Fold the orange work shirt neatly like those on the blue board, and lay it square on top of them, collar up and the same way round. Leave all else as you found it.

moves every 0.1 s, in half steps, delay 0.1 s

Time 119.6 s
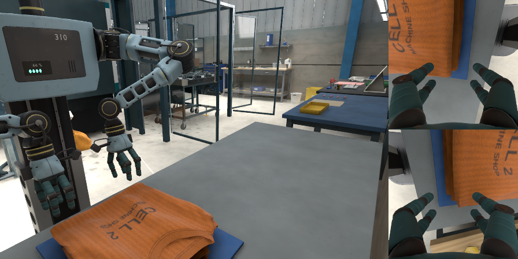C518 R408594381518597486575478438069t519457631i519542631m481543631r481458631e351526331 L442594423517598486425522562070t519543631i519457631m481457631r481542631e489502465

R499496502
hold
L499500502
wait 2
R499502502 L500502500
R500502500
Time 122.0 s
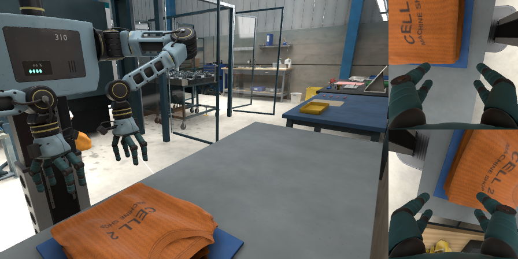C518 R413579382511599492596488476085t519449631i519550631m481550631r481449631e359518328 L448581426511599491424514563084t519550631i519450632m481450631r481550631e492491475

R522456507500460507500t500496500i500504500m500504500r500497500 L521462511504500505500t500503500i500496500m500497500r500503500
R524456506500460507500e534466496 L523462513
R526454508500458507500t500496500i500504500m500504500r500496500e536468500 L526462512505500503500t500504500i500497500m500496500r500504500
R526456508500458507500t500498500e535472501 L527464513505500503500r500503500
R529456507500458507500t500497500i500503500m500504500r500496500e536476504 L527464513504500505500t500503500i500496500m500496500r500504500
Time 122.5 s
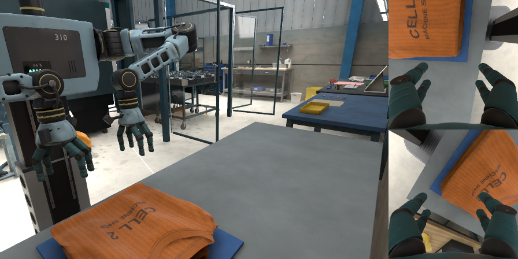C518 R418571383508600494600493504094t519445631i519555631m481555632r481446632e366512328 L452573428508599493423511563092t519554631i519446632m481446632r481554631e492486484

R529456507501460506500e532472502 L527464513504500505500t500502500
R532456506501460506500t500497500i500503500m500503500r500497500e533476505 L530464512t500503500i500496500m500497500r500503500
R531458508501460506500e533474505 L530466512503500502500
R532460506501460506500t500497500i500503500m500503500r500497500e532476506 L532466514503500502500t500503500i500497500m500497500r500503500
R533462507502462504500e532478509 L532468514503500502500
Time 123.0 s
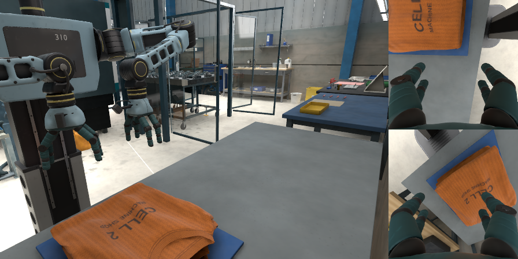C518 R424562385504600497595497532103t519440631i519559631m481559631r481441631e372507328 L458566430505600496423507564102t519559631i519441632m481441632r481559631e491482494

R533462507501464503500t500498500i500502500m500502500r500498500 L532470514503498502500t500503500i500498500m500497500r500503500
R533464507501466503500 L532472514503500502500
R532466506501468503500t500498500i500502500m500502500r500498500 L530472512503500502500t500502500i500498500m500498500r500502500
R532468506501468503500 L530474512503500502500
R530470505502470501500t500498500i500502500m500502500r500498500 L528476511503500502500t500502500i500498500m500498500r500502500
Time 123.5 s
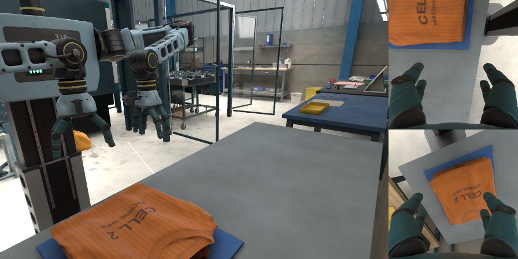C518 R431554386502600498583499555109t519437631i519562631m481563631r481437631e379503330 L465560433503600498423504564109t519563631i519438631m481437631r481562631e488481502

R529472507502472501500 L528478511
R527474506502474501500t500499500i500502500m500502500r500498500 L526480512503500502500t500502500i500498500m500498500r500502500
R524478506502478501500t500499500m500501500r500499500 L524482511t500501500
R523478505502480501500t500499500m500501500r500499500 L522484510t500501500i500498500m500499500r500501500
R524480504502482501500 L521486509502500501500r500501500
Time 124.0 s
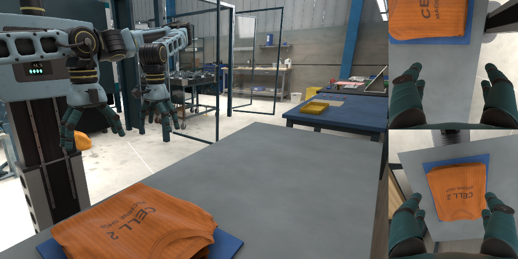C518 R438549387500600500571500570112t519435631i519565631m481565631r481435631e384500333 L471556435501600499423501564112t519566631i519435631m481435631r481565631e486481508

R519482503500484500500 L516486508
R512490503500488500500 L511490505
hold
R499498502
hold
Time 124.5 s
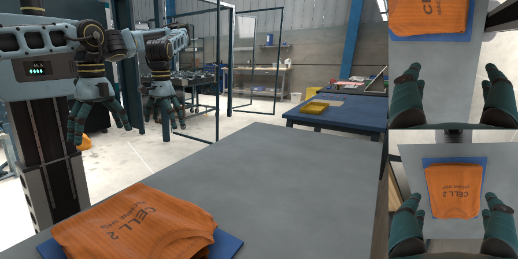C518 R442546388500600500563500577112t519434631i519566631m481566631r481434631e387499335 L475554437500600500423500564112t519566631i519433631m481434631r481566631e485482510

hold
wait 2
R495498497 L496498499
hold
hold
R496500499 L497498498
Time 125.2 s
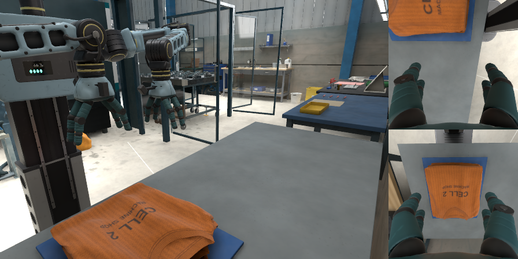C518 R442546388500600500563500577112t519434631i519566631m481566631r481434631e387499335 L475553436500600500423500564112t519566631i519433631m481434631r481566631e485482510

hold
hold
hold
hold
hold
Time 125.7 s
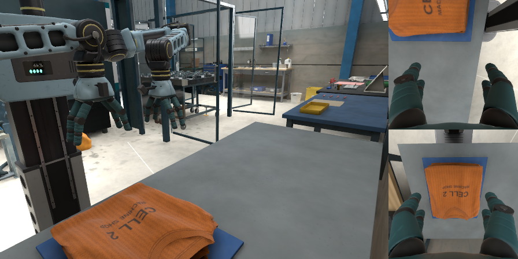C518 R442546388500600500563500577112t519434631i519566631m481566631r481434631e387499335 L475553436500600500423500564112t519566631i519433631m481434631r481566631e485482510

hold
hold
hold
hold
hold
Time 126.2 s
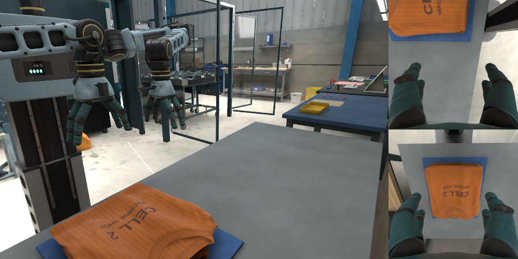C518 R441546388500600500563500577112t519434631i519566631m481566631r481434631e387499335 L475553436500600500423500564112t519566631i519433631m481434631r481566631e485482510

done
